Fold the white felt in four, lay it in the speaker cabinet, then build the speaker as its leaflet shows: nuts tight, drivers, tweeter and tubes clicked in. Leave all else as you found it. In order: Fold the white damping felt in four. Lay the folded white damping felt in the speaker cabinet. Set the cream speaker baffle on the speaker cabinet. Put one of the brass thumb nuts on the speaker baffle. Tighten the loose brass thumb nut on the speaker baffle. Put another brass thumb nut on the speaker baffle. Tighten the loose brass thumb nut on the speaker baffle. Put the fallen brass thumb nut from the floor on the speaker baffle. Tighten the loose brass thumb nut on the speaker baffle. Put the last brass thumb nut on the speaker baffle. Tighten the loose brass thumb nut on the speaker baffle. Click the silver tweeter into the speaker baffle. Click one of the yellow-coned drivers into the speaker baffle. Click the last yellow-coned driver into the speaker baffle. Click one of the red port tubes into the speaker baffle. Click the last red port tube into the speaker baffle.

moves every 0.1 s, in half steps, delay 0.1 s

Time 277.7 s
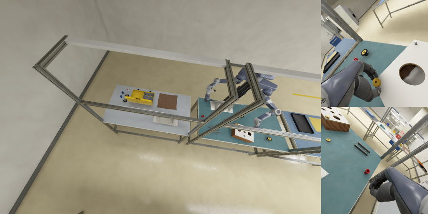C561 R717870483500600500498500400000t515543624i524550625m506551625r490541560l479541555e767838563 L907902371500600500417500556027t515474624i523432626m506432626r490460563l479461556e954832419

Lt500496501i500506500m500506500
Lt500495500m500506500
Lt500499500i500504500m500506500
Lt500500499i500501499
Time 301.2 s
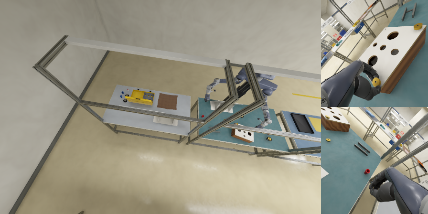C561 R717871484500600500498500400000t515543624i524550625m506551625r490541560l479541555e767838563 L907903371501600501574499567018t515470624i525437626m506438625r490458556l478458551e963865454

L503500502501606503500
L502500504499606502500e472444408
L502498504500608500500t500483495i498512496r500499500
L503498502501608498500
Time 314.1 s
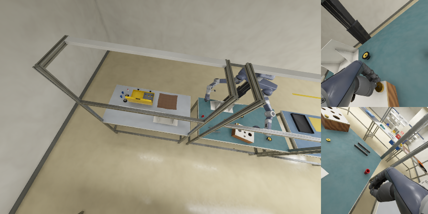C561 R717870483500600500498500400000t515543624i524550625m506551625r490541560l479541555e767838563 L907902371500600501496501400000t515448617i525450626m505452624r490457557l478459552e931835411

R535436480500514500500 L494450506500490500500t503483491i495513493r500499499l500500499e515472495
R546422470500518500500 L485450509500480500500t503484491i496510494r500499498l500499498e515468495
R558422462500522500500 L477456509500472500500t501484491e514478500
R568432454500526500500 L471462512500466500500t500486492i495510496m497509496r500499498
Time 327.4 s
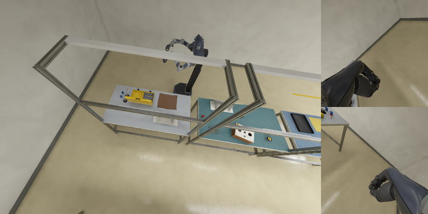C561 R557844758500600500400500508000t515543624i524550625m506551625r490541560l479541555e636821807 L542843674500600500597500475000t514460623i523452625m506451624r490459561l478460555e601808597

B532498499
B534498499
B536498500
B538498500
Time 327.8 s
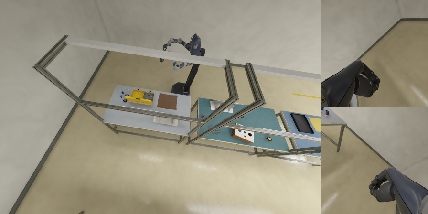C561 R544844762500600500400500508000t515543624i524550625m506551625r490541560l479541555e623821810 L528843678500600500597500474000t514460623i523452625m506451624r490459561l478460555e588808601

B540499499
B541498499
B542498499
B544498499
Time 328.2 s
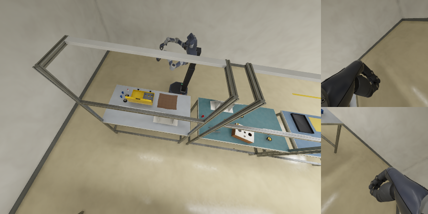C561 R527844766500600500400500509000t515543624i524550625m506551625r490541560l479541555e606821814 L511843682500600500597500474000t514460623i523452625m506451624r490459561l478460555e571808605

B545498499
B547498500
B548498500
B549497499
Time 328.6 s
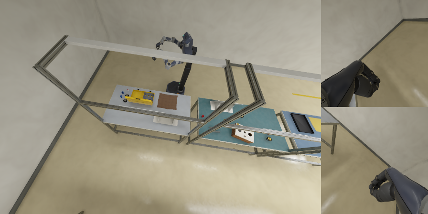C561 R508844770500600500400500509000t515543624i524550625m506551625r490541560l479541555e587821819 L492843687500600500597500474000t514460623i523452625m506451624r490459561l478460555e551808609

B550497499
B552498499
Li500498500 B553498499
B553497499
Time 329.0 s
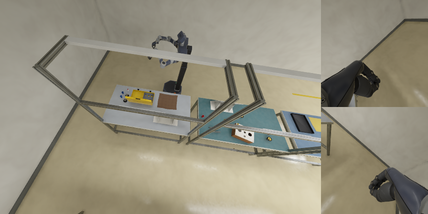C561 R486844776500600500400500509000t515543624i524550625m506551625r490541560l479541555e566821824 L471843692500600500597500474000t514460623i523452625m506451624r490459561l478460555e529808615

B554497499
B555497499
B556497499
B557497499
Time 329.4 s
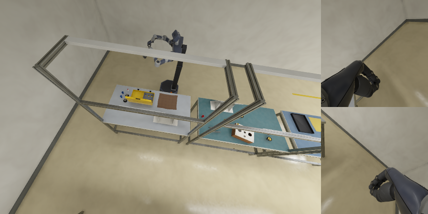C561 R463844782500600500400500509000t515543624i524550625m506551625r490541560l479541555e543821830 L448843698500600500596500474000t514460623i523452625m506451624r490459561l478460555e506808621

B558498499
B558498499
B558497499
B559497499
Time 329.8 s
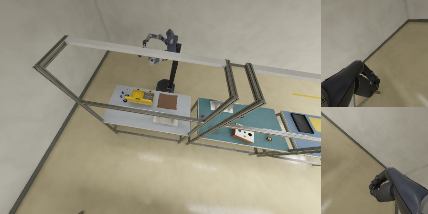C561 R439844788500600500400500510000t515543624i524550625m506551625r490541560l479541555e519821836 L423843705500600500596500473000t514460623i523452625m506451624r490459561l478460555e481808627

R504498501 B559497499
B559497499
Li501498500 B559497499
B560497499
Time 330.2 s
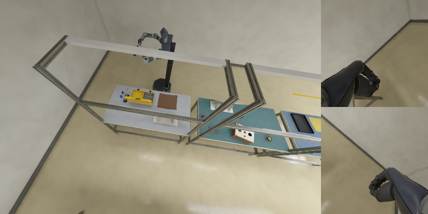C561 R414844795500600500401500510000t515543624i524550625m506551625r490541560l479541555e494821842 L398843711500600500596500473000t514460623i523452625m506451624r490459561l478460555e456808633

B560497499
B560497499
B559497499
B559497499
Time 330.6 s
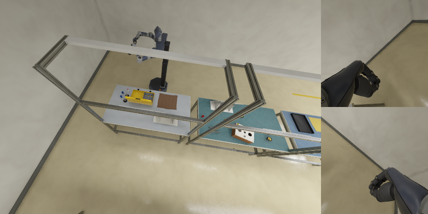C561 R389844802500600500401500510000t515543624i524550625m506551625r490541560l479541555e469821849 L372843718500600500596500473000t514460623i523452625m506451624r490459561l478460555e430808640

B559497499
B558497499
B558497499
B558498499
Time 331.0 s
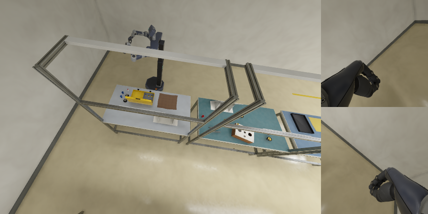C561 R364844808500600500401500511000t515543624i524550625m506551625r490541560l479541555e445821856 L347843725500600500596500472000t514460623i523453625m506451624r490459561l478460555e405808647

B557498499
B556497499
B555497499
B555497499
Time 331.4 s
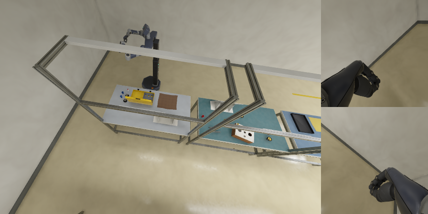C561 R340844815500600500401500511000t515543624i524550625m506551625r490541560l479541555e421821862 L322843732500600500596500472000t514460623i523452625m506451624r490459561l478460555e380808653

B554497499
B553498499
B552498499
B551498499
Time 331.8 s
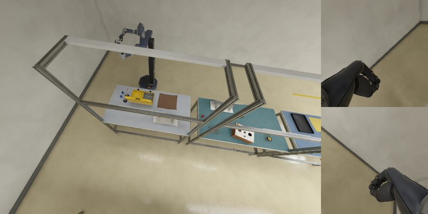C561 R317844822500600500401500511000t515543624i524550625m506551625r490541560l479541555e398821868 L300843738500600500596500472000t514460623i523452625m506451624r490459561l478460555e357808659

B549497499
B548497499
B547498500
B546498500
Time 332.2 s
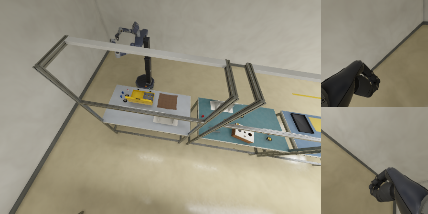C561 R296844827500600500401500511000t515543624i524550625m506551625r490541560l479541555e377821874 L278843744500600500596500471000t514460623i523452625m506451624r490459561l478460555e335808665

B544498499
B543498499
B541498499
Lt500498499 B540498499
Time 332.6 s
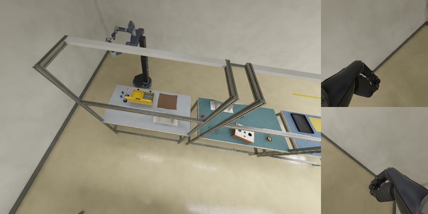C561 R277844833500600500401500512000t515543624i524550625m506551625r490541560l479541555e358821879 L259843749500600500596500471000t514460623i523452625m506451624r490459561l478460555e316808670

Li501497500 B538498499
B536498500
B535498500
B533499499
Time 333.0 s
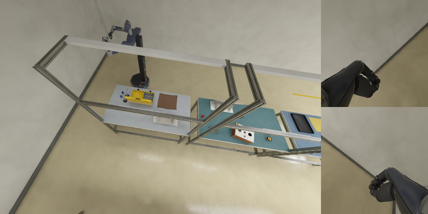C561 R261844837500600500401500512000t515543624i524550625m506551625r490541560l479541555e342821883 L243843754500600500596500471000t514460623i523453625m506452624r490459561l478460555e300808675

B531499499
B529499500
B528498500
B526498499
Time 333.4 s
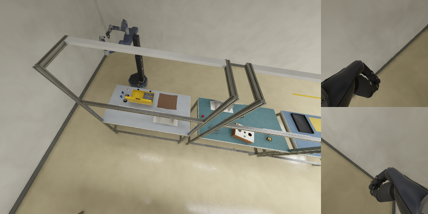C561 R248844841500600500401500512000t515543624i524550625m506551625r490541560l479541555e329821887 L230843758500600500596500471000t514460623i523453625m506452624r490459561l478460555e286808678

B524499499
B521499500
B519499500
B517499500
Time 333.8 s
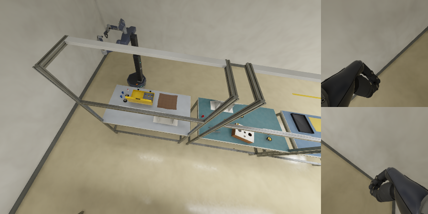C561 R238844844500600500401500512000t515543624i524550625m506551625r490541560l479541555e319821890 L219843761500600500596500471000t514460623i523453625m506452624r490459561l478460555e276808682

B516500500
B514500500
B511499499
B509499499
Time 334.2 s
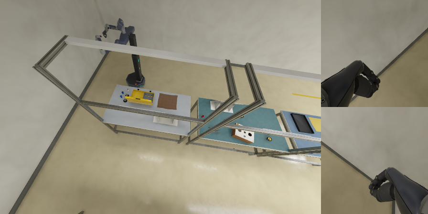C561 R231844846500600500401500512000t515543624i524550625m506551625r490541560l479541555e312821892 L213843763500600500596500471000t514460623i523453625m506452624r490459561l478460555e269808683

B507500500
B505500500
hold
hold
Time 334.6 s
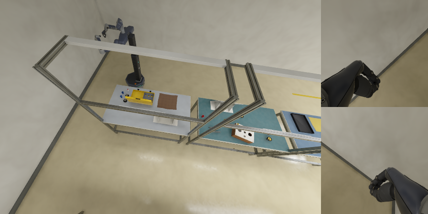C561 R228844847500600500401500512000t515543624i524550625m506551625r490541560l479541555e310821893 L210843764500600500596500471000t514460623i523453625m506452624r490459561l478460555e266808684

Lt500497499
hold
hold
hold
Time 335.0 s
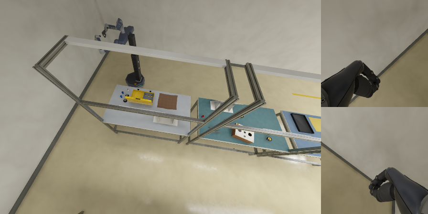C561 R228843847500600500401500512000t515543624i524550625m506551625r490541560l479541555e309821893 L210843764500600500596500471000t514460623i523452625m506452624r490459561l478460555e266808684

hold
B502500502
Li500498500 B505500505
B508501507
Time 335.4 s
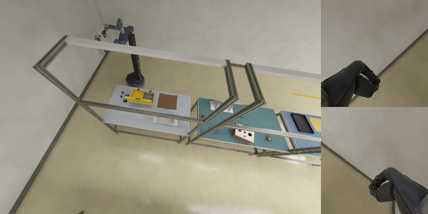C561 R228844847500600500401500512000t515543624i524550625m506551625r490541560l479541555e309821893 L209843764500600500596500471000t514460623i523452625m506452624r490459561l478460555e266808684

B511501509
B514501512
B517501515
B519502517
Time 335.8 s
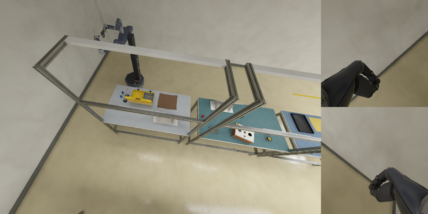C561 R221844844500600500400500509000t515543624i524550625m506551625r490541560l479541555e301821892 L205843760500600500596500474000t514460623i523453625m506452624r490459561l478460555e264808682

B521502520
B524502522
B527502524
B530502527
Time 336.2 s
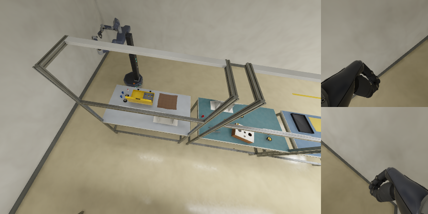C561 R208844837500600500400500503000t515543624i524550625m506551625r490541560l479541555e285821889 L197843752500600500598500479000t514460623i523453625m506452624r490459561l478460555e260808678

B532503529
B534503531
B537504533
B539504536
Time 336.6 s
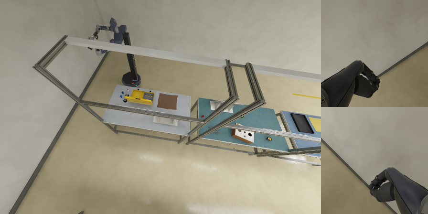C561 R189844825500600500400500495000t515543624i524550625m506551625r490541560l479541555e261821884 L186843740500600500599500488000t514460623i523453625m506452624r490459561l478460555e255808672

B541504537
B543504539
B545505541
B546505542
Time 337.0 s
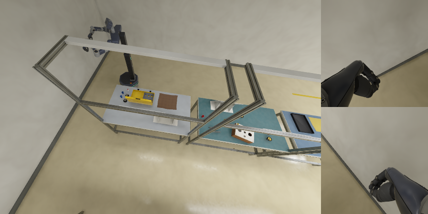C561 R167844807500600500401500484000t515543624i524550625m506551625r490541560l479541555e232821874 L173843722500600500600500499000t514460623i523453625m506452624r490459561l478460555e249808662

B548505544
B550505545
B552505547
Li501497500 B553506548
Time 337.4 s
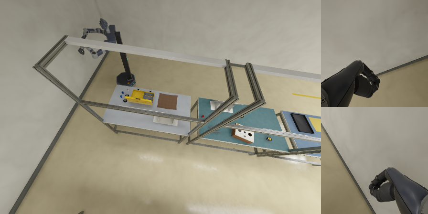C561 R143844783500600500404500470000t515543624i524550625m506551625r490541560l479541555e199821858 L161843700500600500599500513000t514460623i523453625m506452624r490459561l478460555e244808651

B554506549
B555506550
B556506551
B557507552
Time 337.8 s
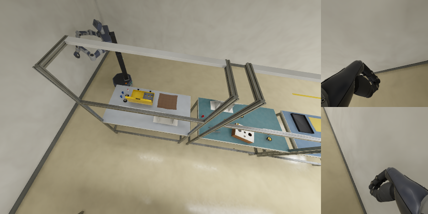C561 R120844753500600500410500457000t515543624i524550625m506551625r490541560l479541555e164821836 L150843673500600500596500527000t514460623i523453625m506452624r490459561l478460555e240808637

B558507552
B558506552
B558506553
B559507554
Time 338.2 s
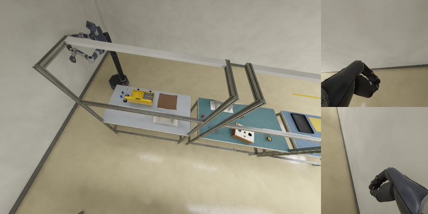C561 R101844717500600500418500443000t515543624i524550625m506551625r490541560l479541555e132821806 L143843643500600500591500542000t514460623i523452625m506452624r490459561l478460555e238808622

B559507554
B559507553
B559507553
B558506553
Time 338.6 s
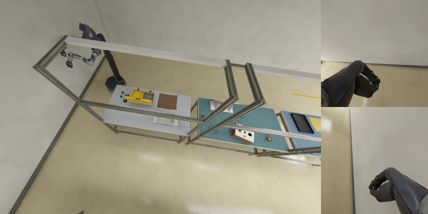C561 R088844678500600500428500430000t515543624i524550625m506551625r490541560l479541555e104821770 L142843612500600500583500556000t514460623i523452625m506452624r490459561l478460555e239808606

B558506553
B558507553
B557507552
B556506551
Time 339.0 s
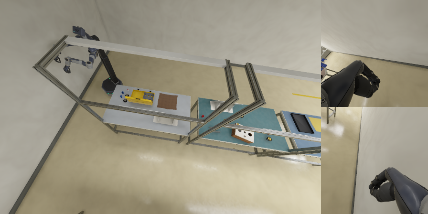C561 R082844638500600500441500419000t515543624i524550625m506551625r490541560l479541555e082821731 L145843581500600500572500569000t514460623i523452625m506452624r490459561l478460555e242808591

B555506550
B554506549
B552506548
B551505546
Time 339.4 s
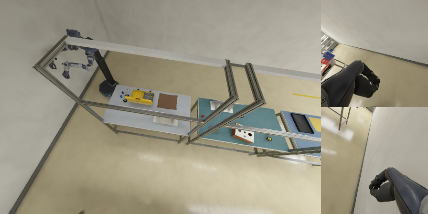C561 R082844599500600500454500411000t515543624i524550625m506551625r490541560l479541555e067821691 L153843552500600500561500579000t514460623i523452625m506452624r490459561l478460555e247808577

B550505545
B549505544
B547505543
B545505541
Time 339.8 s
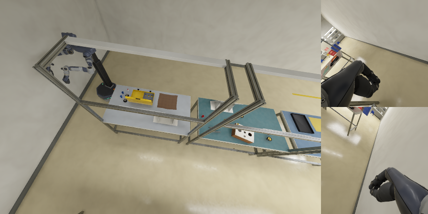C561 R087844564500600500467500406000t515543624i524550625m506551625r490541560l479541555e060821653 L164843528500600500549500587000t514460623i523452625m506452624r490459561l478460555e254808566

B543504539
B541504537
B538504535
B536504533
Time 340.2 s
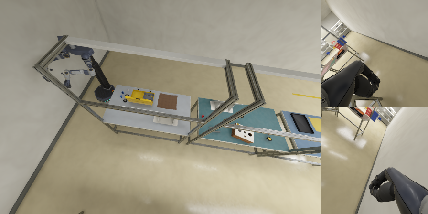C561 R095844534500600500478500402000t515543624i524550625m506551625r490541560l479541555e057821620 L176843508500600500538500592000t514460623i523452625m506452624r490459561l478460555e261808557

B534503531
B532502529
B530502527
B527503524
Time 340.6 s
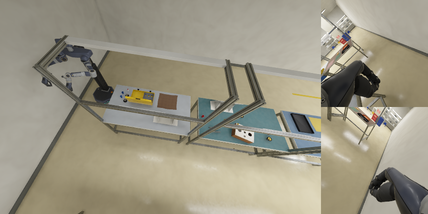C561 R104844512500600500488500401000t515543624i524550625m506551625r490541560l479541555e058821594 L187843494500600500529500596000t514460623i523452625m506452624r490459561l478460555e267808550

B524502522
B522502520
B519502517
B516501514
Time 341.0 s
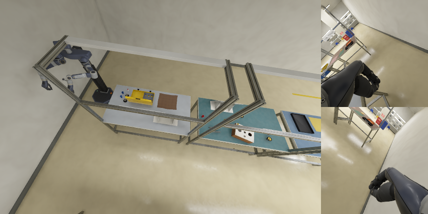C561 R112844496500600500495500400000t515543624i524550625m506551625r490541560l479541555e061821575 L196843484500600500523500597000t514460623i523452625m506452624r490459561l478460555e272808546

B513501512
B511501510
B508500507
B505500504
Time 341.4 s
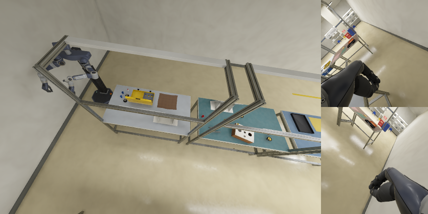C561 R117844488500600500498500400000t515543624i524550625m506551625r490541560l479541555e063821564 L201843479500600500519500598000t514460623i523452625m506452624r490459561l478460555e275808543

hold
hold
hold
B501500500
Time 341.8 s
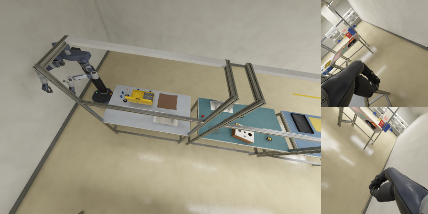C561 R118844486500600500499500400000t515543624i524550625m506551625r490541560l479541555e063821562 L202843477500600500518500598000t514460623i523452625m506452624r490459561l478460555e275808543

B503500500
B506499500
B510499500
B514499499
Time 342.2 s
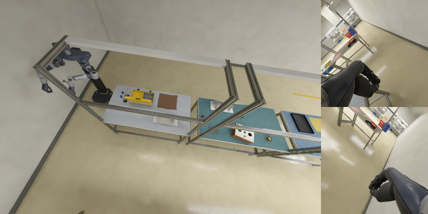C561 R118843485500600500499500400000t515543624i524550625m506551625r490541560l479541555e063821561 L202843477500600500518500598000t514460623i523452625m506452624r490459561l478460555e275808541

Li501498500 B518498499
Lt500497500 B521498499
B525498500
B528497499
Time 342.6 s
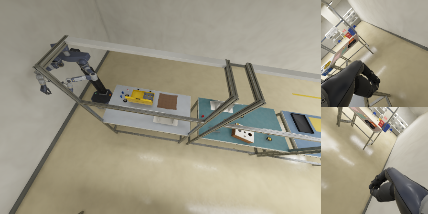C561 R116844478500600500499500400000t515543624i524550625m506551625r490541560l479541555e061821554 L200843469500600500518500598000t514460623i523453625m506452624r490459561l478460555e273808534

B531496499
B534496499
B537496499
B539496499
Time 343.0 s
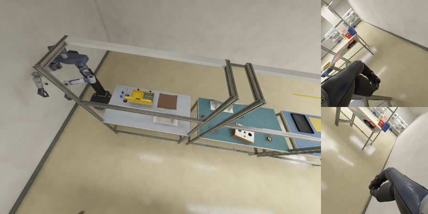C561 R113844465500600500499500400000t515543624i524550625m506551625r490541560l479541555e058821541 L197843456500600500519500598000t514460623i524452625m506451624r490459561l478460555e270808520

B542496499
B545496498
B547495498
B549495498
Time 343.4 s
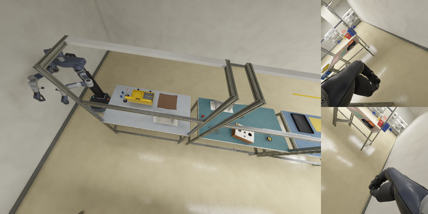C561 R108843447500600500498500400000t515543624i524550625m506551625r490541560l479541555e054821523 L193843438500600500519500598000t514460623i524452625m506451624r490459561l478460555e266808502

B551495498
B552495498
B553494499
B555494499
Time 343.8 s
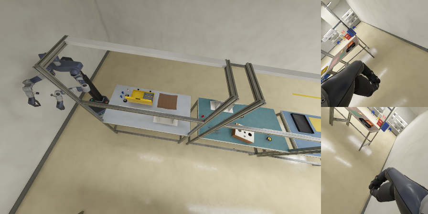C561 R102844426500600500497500400000t515543624i524550625m506551625r490541560l479541555e049821502 L187843416500600500520500598000t514460623i524452625m506451624r490459561l478460555e260808479

B557494498
B557494498
B557494498
B558494498
